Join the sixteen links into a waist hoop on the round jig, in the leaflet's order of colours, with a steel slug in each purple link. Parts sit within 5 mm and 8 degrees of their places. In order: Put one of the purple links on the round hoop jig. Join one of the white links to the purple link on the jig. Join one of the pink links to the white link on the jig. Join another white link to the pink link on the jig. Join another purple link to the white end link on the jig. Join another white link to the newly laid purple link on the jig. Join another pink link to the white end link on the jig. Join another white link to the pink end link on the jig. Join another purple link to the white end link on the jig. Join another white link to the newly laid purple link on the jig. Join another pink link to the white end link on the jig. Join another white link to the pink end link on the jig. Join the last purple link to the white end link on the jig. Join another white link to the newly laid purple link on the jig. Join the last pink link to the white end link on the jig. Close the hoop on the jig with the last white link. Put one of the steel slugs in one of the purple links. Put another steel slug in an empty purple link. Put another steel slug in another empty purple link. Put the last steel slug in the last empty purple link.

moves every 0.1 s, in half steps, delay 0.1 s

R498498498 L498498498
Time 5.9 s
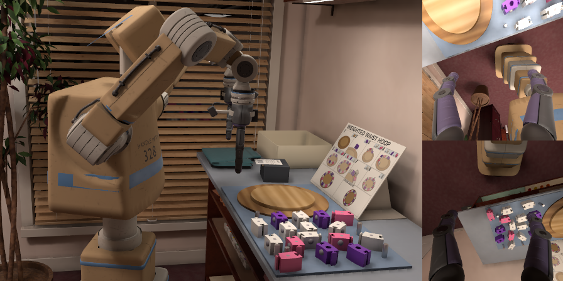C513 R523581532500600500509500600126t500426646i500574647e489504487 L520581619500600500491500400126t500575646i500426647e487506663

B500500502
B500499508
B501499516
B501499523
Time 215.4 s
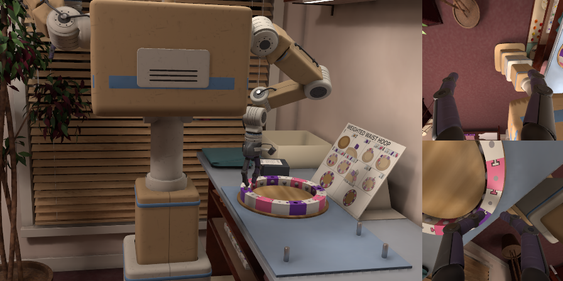C513 R543630633499600497440498420027t500478646i500521647e594539631 L388525637500600500598500521126t500575646i500426647e354454594

R519498386500522500500
R517498390500520502500
R516498405502518502500
R516498417502516500500
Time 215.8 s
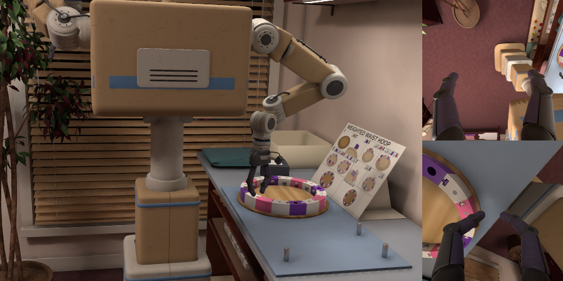C513 R547630608499600497427497431027t500478646i500522647e602536617 L388525637500600500598500521126t500575646i500426647e354454594

R517498425502514500500
R514498423502516502500
R519500410504518501500
R525500397504518499500
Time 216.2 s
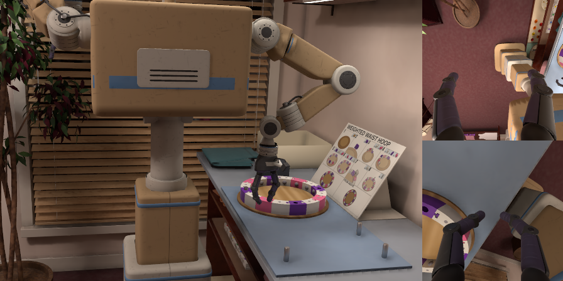C513 R550630590499600497419497441027t500478646i500522647e605535603 L388525637500600500598500521126t500575646i500426647e354454595

R525500389504520497500
R523500385506522497500
R521500386506522499500
R519500386504522499500
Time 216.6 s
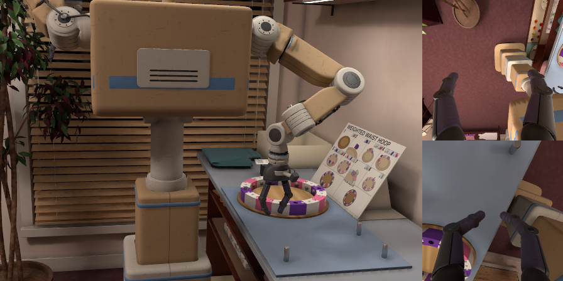C513 R555630567499600498411499454027t500478646i500522647e603537586 L388525636500600500598500521126t500575646i500426647e354454595

R519502386502520500500
R516506396500518498500
R513518425500514498500
R508526458500508500500
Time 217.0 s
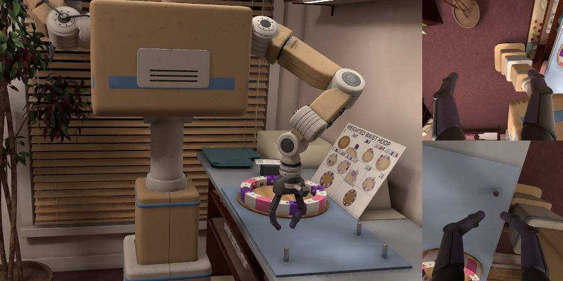C513 R559631545499600500406499467027t500478646i500522647e598537572 L388525636500600500598500521126t500575646i500426647e354454595

R503518483500504498500
R499508496
hold
hold
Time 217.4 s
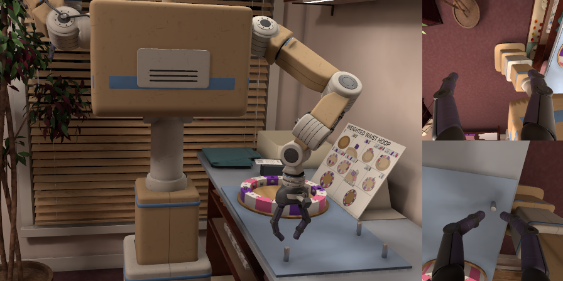C513 R561635537500600500404500472027t500478646i500522647e595539568 L388525636500600500598500521126t500575646i500426647e354454595

hold
hold
hold
R502500502
hold
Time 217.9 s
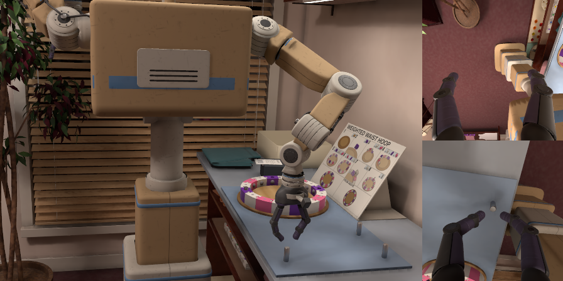C513 R561635537500600500404500472027t500478646i500522647e595539568 L388525636500600500598500521126t500575646i500426647e354454595

hold
R498504500
R498512500500498502500
R498520498
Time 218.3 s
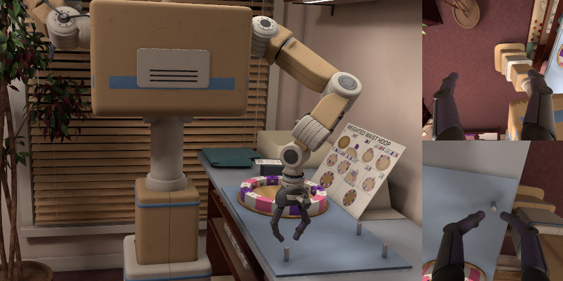C513 R561636538500600500404500472027t500478646i500522647e595539569 L388525636500600500598500521126t500575646i500426647e354454595

R498526498
R500526500498498500500
R502524500t500502500i500499500e493516509
R500514500t500505499i500493498
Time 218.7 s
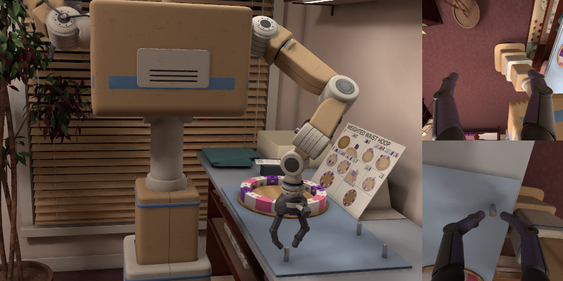C513 R561642538500600500404500471027t500478646i500522647e594542569 L388525636500600500598500521126t500575646i500426647e354454595

R498506500t500504500i500496500
Rt500505499i500493498
Rt500499500i500501500
Rt500504500i500496500
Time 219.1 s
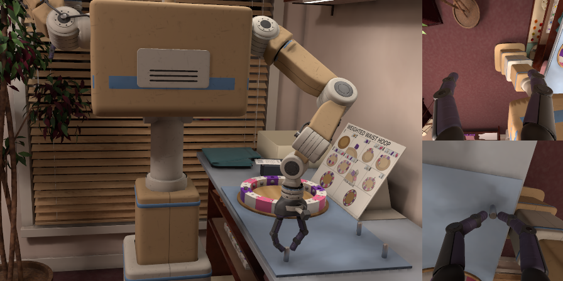C513 R560644538499600500404499471016t500483646i500516646e593544570 L388525636500600500598500521126t500575646i500426647e354454595

hold
Ri500497501
Rt500499500i500501500
Rt500504498i500493497
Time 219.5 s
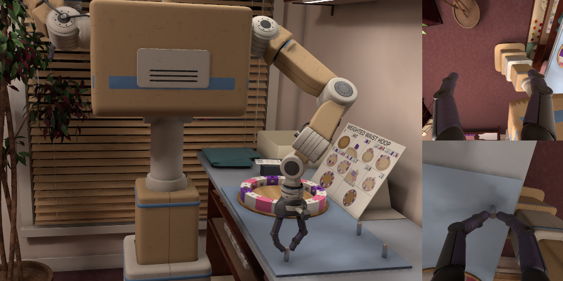C513 R560644538499600500404499471013t500485646i500515647e593544570 L388525636500600500598500521126t500575646i500426647e354454595

Rt500509496i500486494
Rt500513495i500482492
R500498498
hold
hold
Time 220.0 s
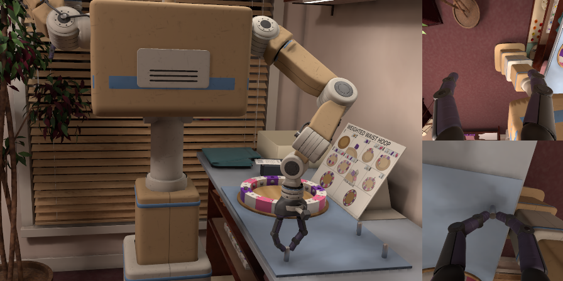C513 R561644537499600500404499471010t500487645i500513646e593544570 L388525636500600500598500521126t500575646i500426647e354454595

hold
R500484500
R500468500
R500446500
R501428504
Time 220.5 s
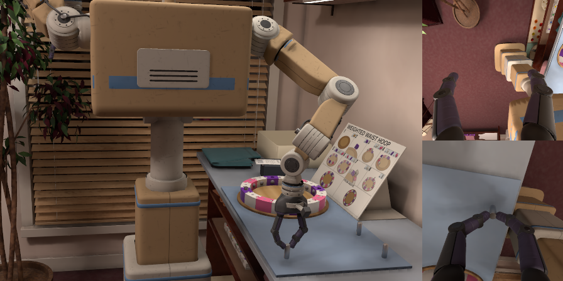C513 R560641537499600499404499471010t500487645i500513646e594542570 L388525636500600500598500521126t500575646i500426647e354454595

R505436519
R512454541
R519476572
R525492597
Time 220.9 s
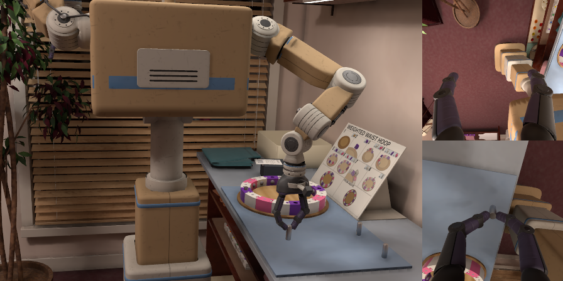C513 R561629541500600499404499471010t500487645i500513646e599536573 L388525636500600500598500521126t500575646i500426647e354454595

R527498609
R528498613
R526498613500500500500
R525498611
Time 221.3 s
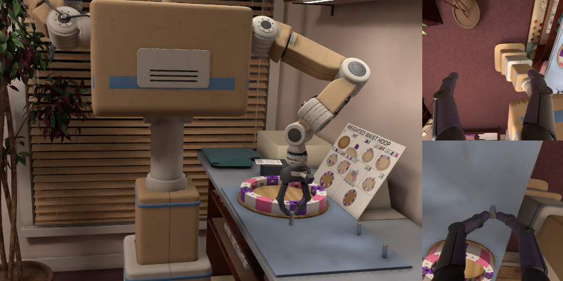C513 R567627562500600499404500471010t500487645i500513646e607529590 L388525636500600500598500521126t500575646i500426647e354454595

R527496609
R527496611
R527498611
R527498609
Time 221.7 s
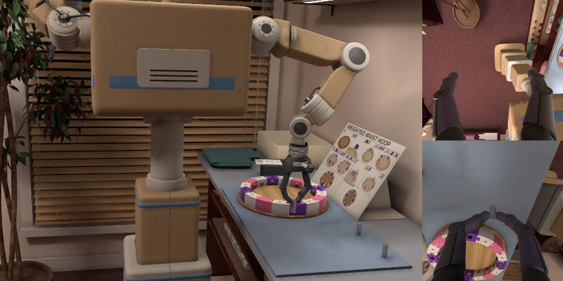C513 R573627590500600500404500471010t500487645i500513646e611517608 L388525637500600500598500521126t500575646i500426647e354454595

R528498605
R528500601
R520506576498500498500
R514514552
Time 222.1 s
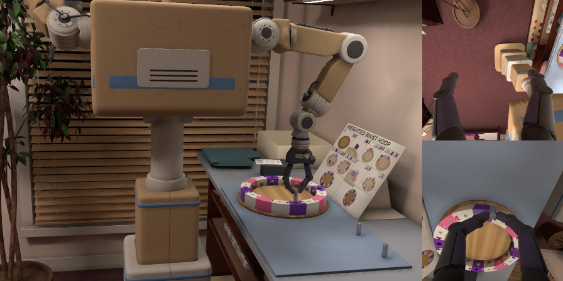C513 R579627611500600500404500471010t500487645i500513646e610509615 L388525637500600500598500521126t500575646i500426647e354454595

R506514525
R499506506
R498500498
hold
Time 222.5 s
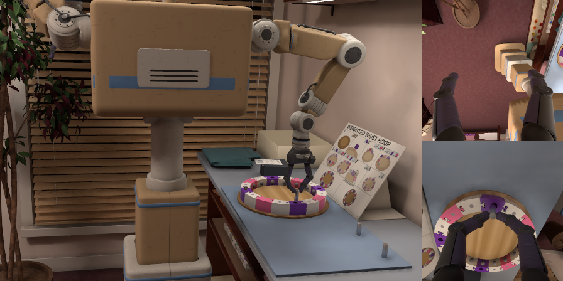C513 R581630621501600499404500471010t500487645i500513646e610512615 L388525637500600500598500521126t500575646i500426647e354454595

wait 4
R497496496
hold
R497496496
hold
hold
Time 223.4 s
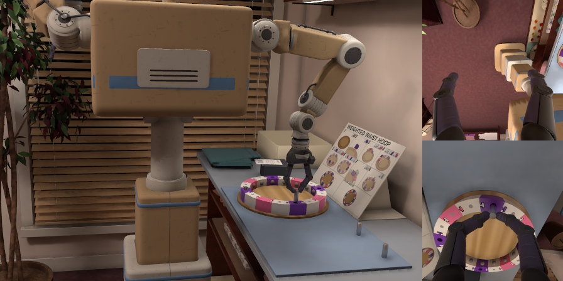C513 R581630620501600499404500471010t500487645i500513646e610512615 L388525637500600500598500521126t500575646i500426647e354454595

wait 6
R499500496
R497506496
R497508496
R499508496
R499508496
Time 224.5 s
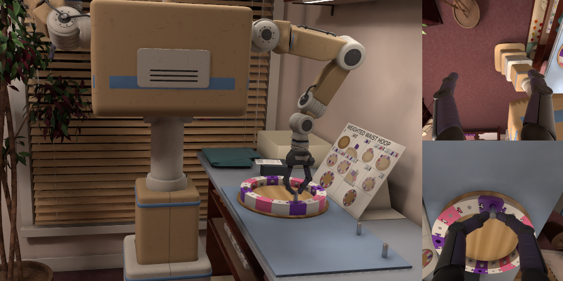C513 R581632620501600499404500471010t500487645i500513646e610513615 L388525637500600500598500521126t500575646i500426647e354454595

R500506498
R500508498
R498508498
R498508498
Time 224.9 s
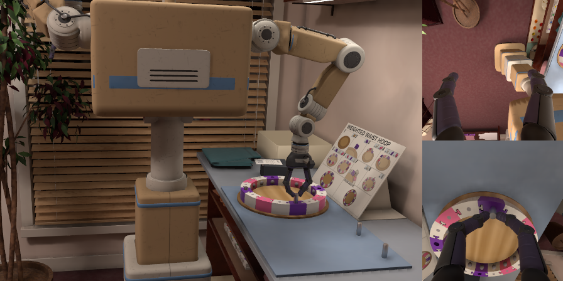C513 R581634620501600499404500471010t500487645i500513646e610515615 L388525637500600500598500521126t500575646i500426647e354454595

R500508498
R500508498
R500508498
R498508498
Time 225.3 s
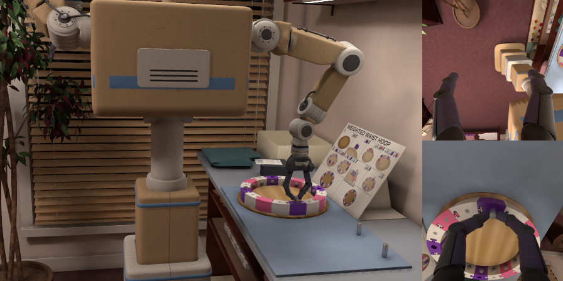C513 R581637620501600499404500471010t500487645i500513646e609518614 L388525637500600500598500521126t500575646i500426647e354454595

R498506498
hold
hold
R500498498
